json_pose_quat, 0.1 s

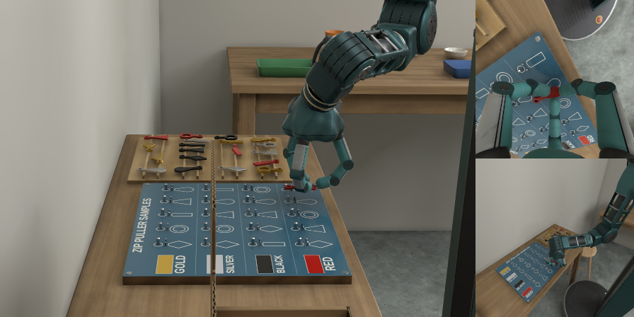R 289 202 838, 0 0 -100, -50 87 0, 17, tips 0 -17 136, 14 8 137, -15 8 137. Base. Camera 461 1393 1302, -4 -94 -33, -100 4 2
{"arm": {"position": [0.289, 0.202, 0.838], "rotation": [0.001, 0.259, -0.966, 0.000], "gripper": 0.017, "thumb": [0.000, -0.017, 0.136], "index": [0.014, 0.008, 0.137], "middle": [-0.015, 0.008, 0.137]}, "base": [0.000, 0.000, 0.000]}

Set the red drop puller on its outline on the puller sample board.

{"arm": {"position": [0.289, 0.201, 0.831], "rotation": [0.001, 0.271, -0.962, 0.000], "gripper": 0.002, "thumb": [0.000, -0.016, 0.135], "index": [0.013, 0.006, 0.135], "middle": [-0.013, 0.005, 0.135]}}
